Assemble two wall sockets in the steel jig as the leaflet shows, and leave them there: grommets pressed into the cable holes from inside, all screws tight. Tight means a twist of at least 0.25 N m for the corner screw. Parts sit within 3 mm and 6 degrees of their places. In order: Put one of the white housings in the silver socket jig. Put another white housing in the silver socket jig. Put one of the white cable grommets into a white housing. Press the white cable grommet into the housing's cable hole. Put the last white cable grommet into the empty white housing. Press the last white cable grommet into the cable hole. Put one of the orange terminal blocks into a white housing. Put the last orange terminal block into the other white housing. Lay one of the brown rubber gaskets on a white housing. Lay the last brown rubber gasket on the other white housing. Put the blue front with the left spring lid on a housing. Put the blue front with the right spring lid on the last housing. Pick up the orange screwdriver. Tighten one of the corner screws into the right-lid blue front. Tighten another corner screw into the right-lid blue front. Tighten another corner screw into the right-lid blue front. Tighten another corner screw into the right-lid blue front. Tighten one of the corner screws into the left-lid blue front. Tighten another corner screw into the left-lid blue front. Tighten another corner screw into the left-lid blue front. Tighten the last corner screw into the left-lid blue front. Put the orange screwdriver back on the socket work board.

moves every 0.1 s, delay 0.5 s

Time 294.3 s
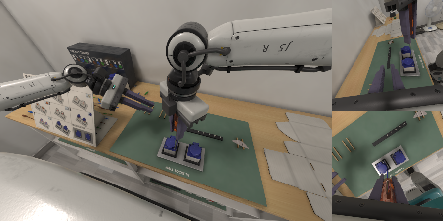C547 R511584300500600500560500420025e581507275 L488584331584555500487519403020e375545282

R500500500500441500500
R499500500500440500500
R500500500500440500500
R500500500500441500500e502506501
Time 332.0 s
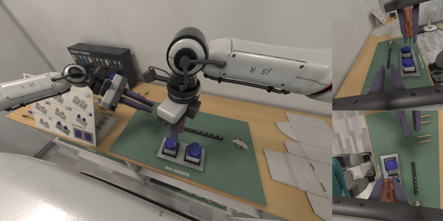C547 R511585300500600500550500587025e583525279 L488584331584555500487519403020e375545282

R500504500500468500500
R500507500500492500500
R500507500500520500500
R500507500500543500500
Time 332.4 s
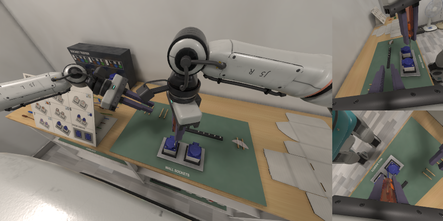C547 R511585300500600500469500595025e583528280 L488584331584555500487519403020e375545282

R501507499500553500500
R501507498500555501500
R501507498500556501500
R500507499500556501500
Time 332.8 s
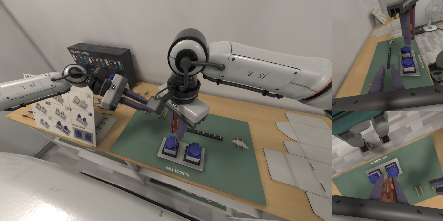C547 R511586301500600500439500579025e583529280 L488584331584555500487519403020e375545282

R500507499500556501500e501495499
R500507499500555501500e501495499
R500507499500555501500e502498499
R500507500500556501500e501497499
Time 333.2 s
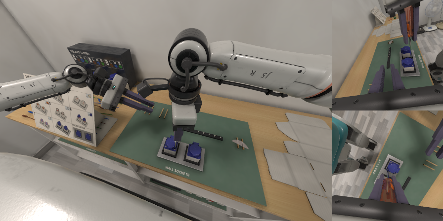C547 R511586300500600501511499599025e583527280 L488584331584555500487519403020e375545282

R500507500499556501500
R500507500499556501500
R500507500500556501500
R500507500500556501500
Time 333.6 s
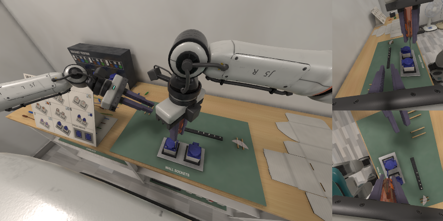C547 R511586300500600501579499561025e584525279 L488584331584555500487519403020e375545282

R500507500500555501500
R500507500500552501500
R499503501499533500500
R500500502499509499500
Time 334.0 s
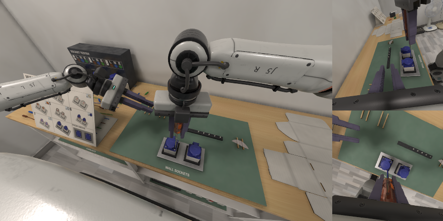C547 R511586300500600501599501484025e583522279 L488584331584555500487519403020e375545282

R500499501499479499500
R500500500500458500500
R500504500500464500500
R500508500500481500500
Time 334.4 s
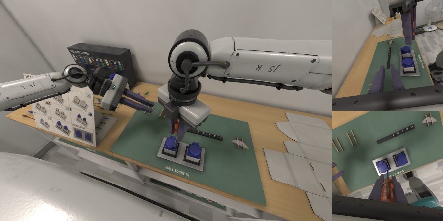C547 R511586300499600501562502421025e584520278 L488584331584555500487519403020e375545282

R500508500500492500500
hold
hold
hold
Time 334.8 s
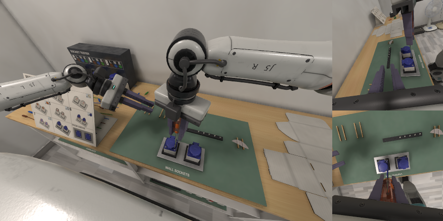C547 R511586300500600500585500448025e583521279 L488584331584555500487519403020e375545282

R501509500500508501500
R501509500500516501500
R501508500500515500500
R500508500500512500500
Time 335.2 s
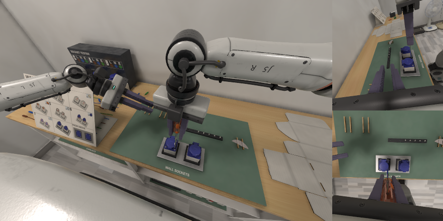C547 R510586300500600500591500458025e582521279 L488584331584555500487519403020e375545282

R500509500500510500500
R500509500500510500500
R500508500500510500500
R500509500499510500500
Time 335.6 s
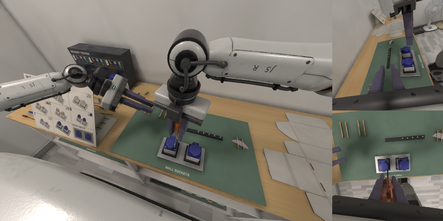C547 R511586300499600501584501446025e583521279 L488584331584555500487519403020e375545282

R500509501499510500500
R500508500500510500500
R500508500500513501500
R500508500500516501500
